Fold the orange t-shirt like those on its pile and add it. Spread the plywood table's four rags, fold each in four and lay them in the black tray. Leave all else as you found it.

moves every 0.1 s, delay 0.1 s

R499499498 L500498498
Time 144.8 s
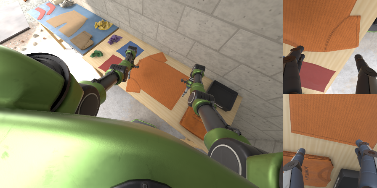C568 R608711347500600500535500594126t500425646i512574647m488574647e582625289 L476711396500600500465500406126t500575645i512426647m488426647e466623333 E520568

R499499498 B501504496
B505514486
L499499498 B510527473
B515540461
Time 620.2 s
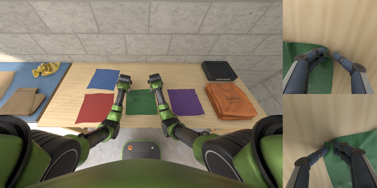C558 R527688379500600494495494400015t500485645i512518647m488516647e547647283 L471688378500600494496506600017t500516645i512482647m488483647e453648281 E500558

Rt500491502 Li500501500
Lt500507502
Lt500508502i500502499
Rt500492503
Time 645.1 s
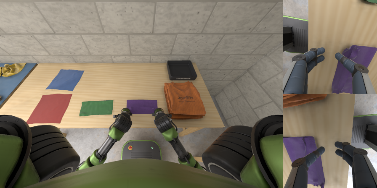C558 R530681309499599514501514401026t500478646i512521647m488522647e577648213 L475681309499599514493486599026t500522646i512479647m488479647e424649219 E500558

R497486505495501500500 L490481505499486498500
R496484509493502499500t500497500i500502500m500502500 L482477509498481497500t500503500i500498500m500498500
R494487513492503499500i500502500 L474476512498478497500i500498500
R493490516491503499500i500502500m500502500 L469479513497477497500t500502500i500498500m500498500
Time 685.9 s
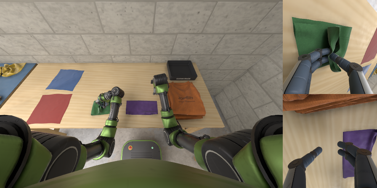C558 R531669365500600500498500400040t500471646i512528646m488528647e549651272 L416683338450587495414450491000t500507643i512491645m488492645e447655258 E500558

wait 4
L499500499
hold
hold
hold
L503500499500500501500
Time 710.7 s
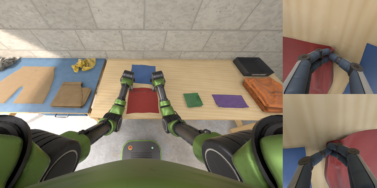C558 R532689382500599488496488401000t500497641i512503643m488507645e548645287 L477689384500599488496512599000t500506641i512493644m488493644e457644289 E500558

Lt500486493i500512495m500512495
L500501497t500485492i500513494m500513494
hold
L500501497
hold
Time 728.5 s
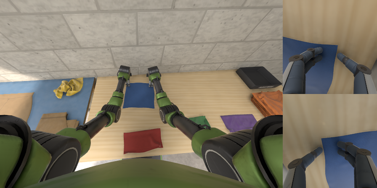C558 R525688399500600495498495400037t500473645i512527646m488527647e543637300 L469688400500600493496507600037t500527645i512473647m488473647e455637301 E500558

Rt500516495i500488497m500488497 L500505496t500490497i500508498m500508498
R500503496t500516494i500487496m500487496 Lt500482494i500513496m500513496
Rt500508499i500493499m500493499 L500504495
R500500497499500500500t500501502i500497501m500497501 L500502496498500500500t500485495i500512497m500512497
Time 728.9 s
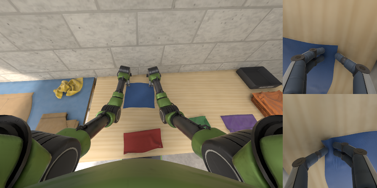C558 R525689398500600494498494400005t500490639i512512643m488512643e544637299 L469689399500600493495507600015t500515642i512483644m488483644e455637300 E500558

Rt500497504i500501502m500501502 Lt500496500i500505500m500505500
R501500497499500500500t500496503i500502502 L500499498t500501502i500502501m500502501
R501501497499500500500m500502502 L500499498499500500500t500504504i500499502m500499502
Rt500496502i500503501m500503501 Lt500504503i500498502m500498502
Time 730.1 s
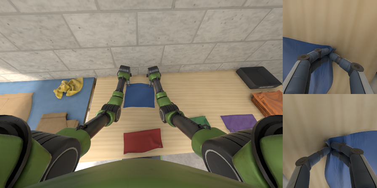C558 R525689396500600490498490401000t500494641i512508643m488508643e543636300 L469689398500599488495512599000t500507641i512492644m488492644e455636301 E500558

R501501498498500500500t500513493i500489495 Lt500488494i500510496m500510496
R501501498498500500500t500512494i500490496m500489496 L500501498t500489495
Rm500490496 Li500509497m500508497
Rt500511495i500491497m500491497 Lt500490496
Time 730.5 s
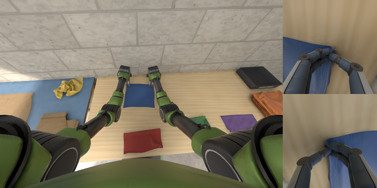C558 R525689396500599488498488401000t500495641i512507643m488506643e543636301 L469689397500599488495512599000t500506641i512493644m488493644e455636301 E500558

Rt500513494i500490496m500490496 Lt500487494i500511496m500510496
Rt500514493i500489495m500488495 L500501498t500485492i500513494m500512494
Rt500515493i500488495 Lt500484491m500513494
R501501497t500515492 L500502497i500514494
hold
R501502497i500487494m500487494
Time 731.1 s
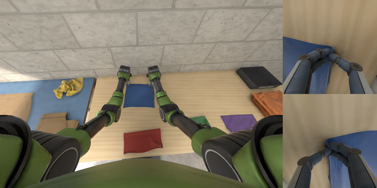C558 R525689396500599488498488401000t500495641i512506644m488507644e543636301 L469689397500599488495512599000t500506642i512493644m488493644e455636301 E500558

Rt500515492
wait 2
R501498496501500500500 L500498496501500500500
R501493493503500500500 L500493493502500500500
R500486488505500500500 L499486487505500500500
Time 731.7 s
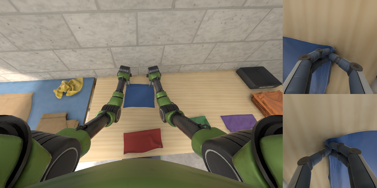C558 R525689395500599488498488401000t500495641i512506644m488506644e543636300 L469689397500599489495511599000t500506642i512493644m488493644e455637300 E500558

R500480483507500500500 L499480483507500500500
R500477479509500500500 L499477479509500500500
R500477477510500500500 L499477477510500500500
R500479477510500500500 L499479476510500500500
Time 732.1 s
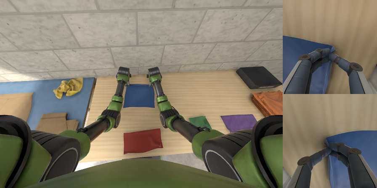C558 R525682390500600497498497400000t500495641i512506644m488506644e545642291 L469682391500600498495502600000t500506642i512493644m488493644e454643291 E500558

R500480476511500500500t500515492 L499480476511500500500
R500482475511500500500 L499482474511500500500
R500483473511500500500 L499483473511500500500
R500485471511500500500m500486494 L498485471511500500500
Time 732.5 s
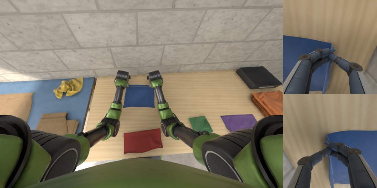C558 R524677384499600508498508400000t500495641i512507644m488507644e546647283 L469677385500600508496492600000t500506642i512493644m488493644e453647283 E500558

R500487470512500500500 L498487470512500500500
R499490470512500500500 L498490469512500500500
R500492470512500499500 L499492469512500500500
R500494469512500500500 L499494468512500500500
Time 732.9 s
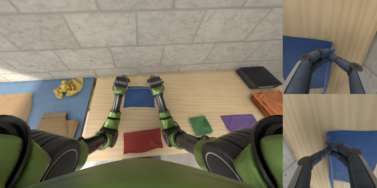C558 R524673375499598521498521402000t500495641i512507644m488506644e548652271 L468673376501598521496479598000t500506642i512493644m488493644e451652270 E500558

R500496469512500500500 L499496468512500500500
R500500469511500500500 L499500468511500500500
R499503469511500500500 L499503469510500501500
R500507469510500500500 L499506469510500501500
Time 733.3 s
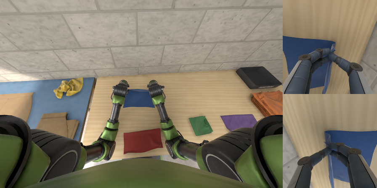C558 R524672366500594533498533406000t500495641i512507644m488506644e551655257 L468672367501594533496467594000t500506642i512493644m488493644e448655255 E500558

R500509470510500500500 L498509470510500500500
R500511471509500500500 L499511470510500500500
R499513471509500500500 L499513470509500500500
R499515472508500500500 L499515472508500500500
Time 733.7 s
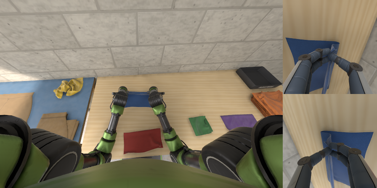C558 R524675358500590543498543410000t500495641i512507644m488506644e557656244 L467674358500590543496457590000t500506641i512493644m488494644e444656241 E500558

R500517473507500500500 L499517473507500500500
R500518475506500500500 L499519474506500500500
R500519477505500500500t500516492 L499520476505500500500
R500518480504500500500 L499518480504500500500
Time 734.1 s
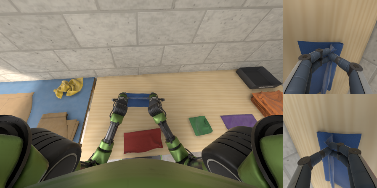C558 R523679350500587550498550413000t500495641i512507644m488506644e562655233 L467679350500587550495450587000t500506641i512493644m488493644e440654228 E500558

R500516484503500500500 L499516484503500500500
Rt500516491i500486493
R500506495m500485493 L500506494
hold
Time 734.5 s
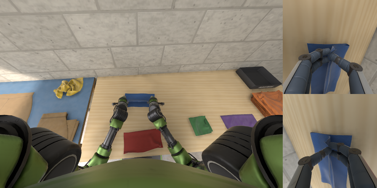C558 R523684345500585553498553415000t500496642i512507644m488507645e567653227 L467684346500585553495447585000t500506641i512493644m488493644e436652221 E500558

hold
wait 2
R501502498501500500500 L499501498501500500500
R501502496 L498502495
R501503493502500500500 L498503491502500500500
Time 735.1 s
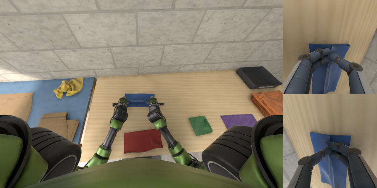C558 R523684345500585553498553415000t500496642i512507644m488506645e567653227 L467684345500585553496447585000t500506641i512493644m488493644e436652221 E500558

R501503491 L498503488
R501504490500500499500 L498503487500500500500
R501503490497500499500 L498503488497500500500t500486493i500512495m500511495
R501502492495501500500t500510495i500490496m500490496 L498502491495500500500t500490496i500509497m500508497
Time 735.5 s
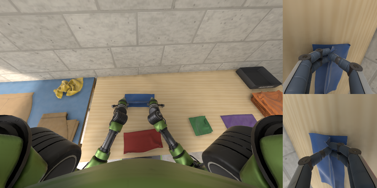C558 R523685343500584554498554416000t500496642i512507644m488507645e569653225 L467685342500584554496446584000t500506641i512493644m488493644e434651218 E500558

R501501495493501500500t500499501i500499500m500499500 L498502494493500500500t500491496i500508497m500507497
R501500496492501500500t500491504i500506502m500506502 L499501496492500501500t500495498i500504498m500504498
R501500497491500500500t500488504i500508502m500508502 L499500496491499501500t500504502i500497501m500497501
R501501496489500500500t500487503i500510502m500509501 L500500496489499500500t500510503i500492501m500492502
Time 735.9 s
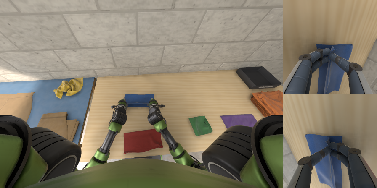C558 R523685341500587549498549413000t500493643i512508645m488509646e569653225 L466685340500587549496451587000t500506642i512493645m488493644e434651217 E500558

R500501495487500500500t500494501i500505501m500505501 L500500495486500500500t500512503i500491501m500491502
R499501493484500500500t500496500i500504500m500505500 L501501494484500500500t500511502i500491501m500491501
R499501492483500500500t500498500i500503500 L501502492483500500500t500506501i500495501m500495501
R499501490481500500500t500497500i500504500m500504500 L501502491481500500500t500505500i500495500m500495500
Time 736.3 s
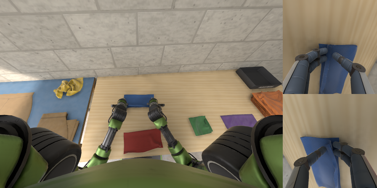C558 R523686339500594535498535406018t500482646i512517647m488517647e565654229 L466686338500594535495465594017t500518645i512483646m488484646e437653223 E500558

R499502489479500500500m500503500 L500502489479500500500t500504500i500496500m500496500
R500501488478500500500t500497500i500503500m500503500 L500501488478501500500
R500501487478499500500 L501500487479501499500
R500500486482499500500 L501500486482500499500
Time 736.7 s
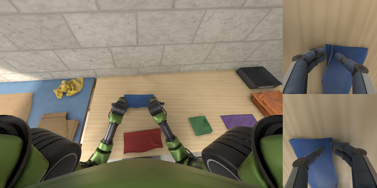C558 R523686335500599517498517401024t500479646i512520647m488520647e562655234 L466686335500599517495483598025t500522645i512480646m488480646e440654229 E500558

R500499485486499500500 L501499485486500500500
R500499484489500500500 L500499484489500500500
R500498484491500500500 L500499484491500500500
R500498485493500500500 L500498484493500500500
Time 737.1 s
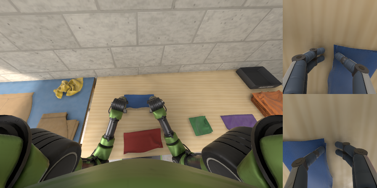C558 R523687330500600499498499400027t500478646i512521647m488521647e559655239 L466687330500600500496500600026t500523645i512479646m488479646e442655233 E500558

R500497485 L500497485
R500495486 L500495486
R500492487 L500492487
R500489490 L500489490
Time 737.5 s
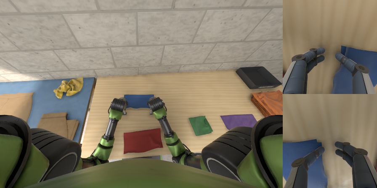C558 R523686326500600493498493400027t500477646i512521647m488521647e559655238 L466686325500600494496506600026t500523645i512479646m488479646e442655233 E500558

R500487492501500499500 L500487492
R500486495 L500486495501500500500
R500485496 L500485496
R500487497 L500487497
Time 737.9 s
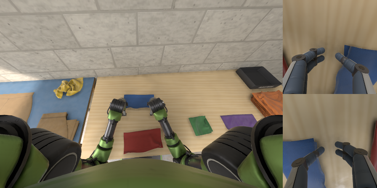C558 R523682324500600494498494400027t500477646i512521647m488521647e560655237 L466682323500600494496506600026t500523645i512479646m488479646e441655232 E500558

R500489498 L500489498
R500493498
L500496499
hold
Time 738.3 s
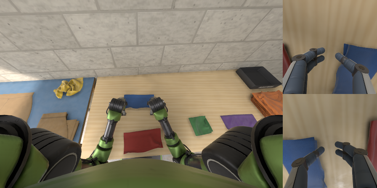C558 R523679323501600494498494400027t500477646i512521647m488521647e560655238 L466679322500600495496505600026t500523645i512479646m488479646e441655232 E500558

hold
hold
B499498500
B497492501
B495484502
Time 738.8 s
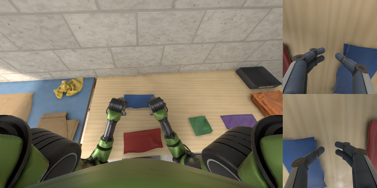C558 R523679323501600494498494400027t500477646i512521647m488521647e561655238 L466679322500600494496506600026t500523645i512479646m488479646e442655232 E500558

R503499499501500501500 B493475502
B490466502
R503500499 B488458503
B486451505
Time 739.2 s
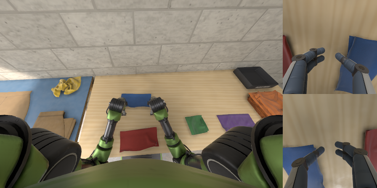C558 R524678323500600495498495400027t500477646i512521647m488521647e563655237 L467679322500600494496506600026t500523645i512479646m488479646e445655231 E500558

B484446505
B482442505
B482438505
B481435506
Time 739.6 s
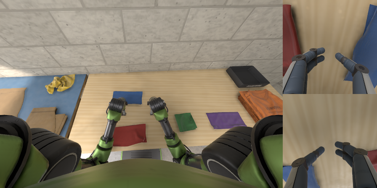C558 R523679323500600495498495400027t500477646i512521647m488521647e560655237 L466679322500600494496506600026t500523645i512479646m488479646e442655232 E500558

B480433506
B480432506
B481433506
B481435506
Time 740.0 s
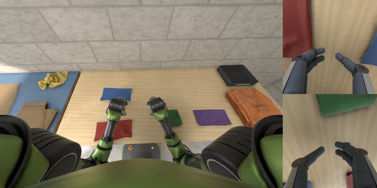C558 R523679323500600495498495400027t500477646i512521647m488521647e560655238 L466679322500600494496506600026t500523645i512479646m488479646e441655232 E500558

B482438505
B483442505
B484448505
B486454504
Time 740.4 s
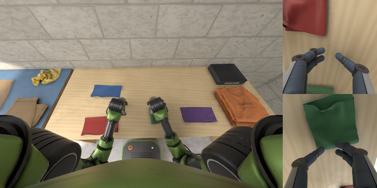C558 R523679323500600495498495400027t500477646i512521647m488521647e559655238 L466678322500600494496506600026t500523645i512479646m488479646e441655233 E500558

B489461503
B491468503
B493476502
B495485501
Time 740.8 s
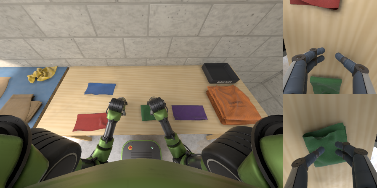C558 R523679323500600495498495400027t500477646i512521647m488521647e560655238 L466678322500600494496506600026t500523645i512479646m488479646e441655232 E500558

B498493501
hold
hold
hold
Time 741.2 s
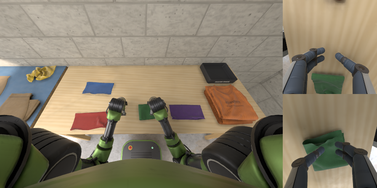C558 R523679323500600495498495400027t500477646i512521647m488521647e559655238 L466678322500600494496506600026t500523645i512479646m488479646e441655233 E500558

L501499499
hold
hold
hold
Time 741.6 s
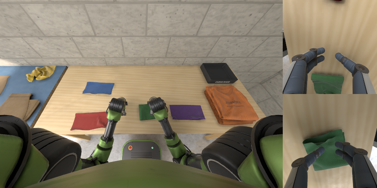C558 R523679323500600495498495400027t500477646i512521647m488521647e560655238 L466678322500600494496506600026t500523645i512479646m488479646e441655232 E500558

hold
R507497499500503500500 L492497504500497500500i500499500m500499500
R515495499500506500500t500499500i500501500m500501500 L484495510500494500500t500501500i500498500m500498500
R528492500500511500500 L471492518500490500500
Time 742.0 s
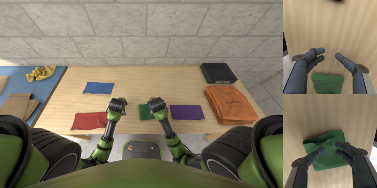C558 R524678323500600495498495400027t500477646i512521647m488521647e560655238 L466678322500600494495506600027t500523645i512479646m488479646e441655232 E500558

R537490500501515500500t500498500i500502500m500502500 L462490525501486500500t500502500i500498500m500498500
R543489500501518500500 L454489530501483500500
R546489500501520499500t500498500i500502500m500502500 L451489532501482501500t500502500i500498500m500498500
R547489500500520499500 L450489533501481501500
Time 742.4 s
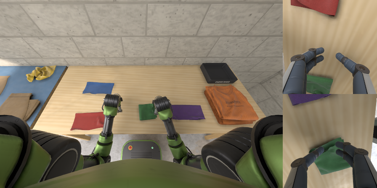C558 R533676323499600495484495401030t500476646i512523647m488523647e560655235 L455676330501600495482506598030t500524645i512477646m488477646e444655238 E500558

R548490500500521499500t500498500i500502500m500502500 L449490533501481501500t500502500i500498500m500498500
R549491500500521499500 L449491532501480501500
R549492500500521499500t500498500i500502500m500502500 L449492532501480501500t500502500i500498500m500498500
R549493500501522499500 L449493532500480501500i500499500
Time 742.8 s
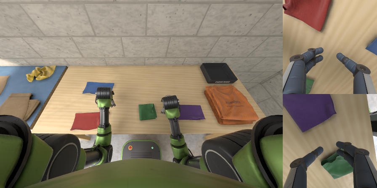C558 R548673323498600496462495407034t500474646i512525647m488525647e558655234 L440673340502600496462505593034t500526645i512475646m488475647e446656250 E500558

R550494500501522499500t500498500i500502500m500502500 L449494533500479501500t500502500i500498500m500498500
R551495500501523499500t500499499 L449495533501479501500i500499500
R551496500500523499500t500498499i500502499m500502499 L449496533501478501500i500498500m500498500
R551498500500523499500i500501500 L449497533501478501500t500501500i500499500m500499500
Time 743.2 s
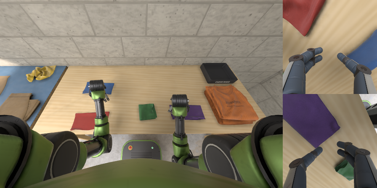C558 R566671324497600497439496421038t500472646i512527647m488527647e556655236 L422671352503600496440505580038t500528645i512473647m488473647e442653266 E500558

R552499500500523499500i500502500m500502500 L450498534501478501500t500502500i500498500m500499500
R553500500500523500500t500499500 L450499534501479500500i500499500m500499500
R554501501500523500500t500499500i500502500m500502500 L450501533500480500500i500498500m500498500
R554504500500522500500m500501500 L449503533500480500500i500499500
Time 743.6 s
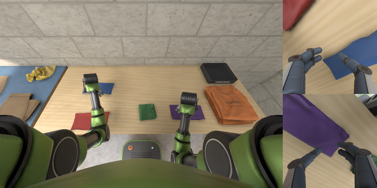C558 R580670324497600498423496436041t500471645i512528647m488528647e555656239 L408671362503600497425504566041t500530645i512472647m488472647e438650275 E500558

R554505500500522500500t500498500i500502500m500501500 L450505533500480500500t500501500i500498500
R554508500500522500500i500501500m500501500 L450507533500479500500i500499500m500499500
R555510500500522500500i500501500m500502500 L450509533500479499500t500502500i500499500m500499500
R555513500499523500500i500501500 L451512533500479499500i500499500m500499500
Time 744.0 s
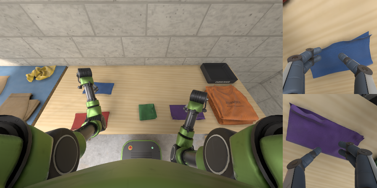C558 R599672324495600499409495459044t500469645i512530647m488530647e558656248 L391673374505600498411506545044t500531645i512470647m488470647e429642291 E500558

R555515500499523500500t500499500 L451514532500479499500m500498500
R555518501500524500500i500501500 L452517531500478500500i500499500
R554519500500523500500 L454518531500479500500i500499500m500499500
R547518500500520500500 L461517526500481500500
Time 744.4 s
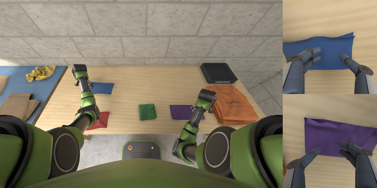C558 R614677324494600499402494480046t500468645i512531647m488531647e561655253 L377677383507600498404507526046t500532645i512469647m488469647e423634301 E500558

R537515500500516500500 L469514520500485500500
R524510499500510500500 L481509512501490500500
hold
hold
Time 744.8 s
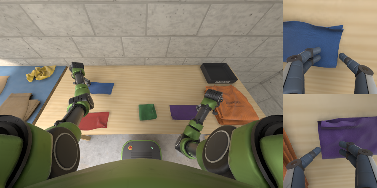C558 R627682324493600500400493499046t500468645i512531647m488531647e566654258 L366682391508600499401508509046t500532645i512469647m488469647e415621311 E500558

R501500499500501499500 L499500499
hold
hold
hold
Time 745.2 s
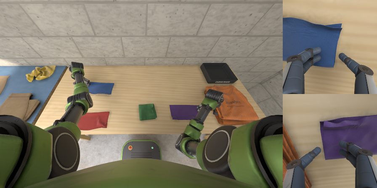C558 R628682325494600500400494501046t500468645i512531647m488531647e566654258 L365683391508600500401508507046t500532645i512469647m488469647e415620312 E500558

hold
hold
R501501499 L501501498
R501503499 L501503498
R501507499 L501506498
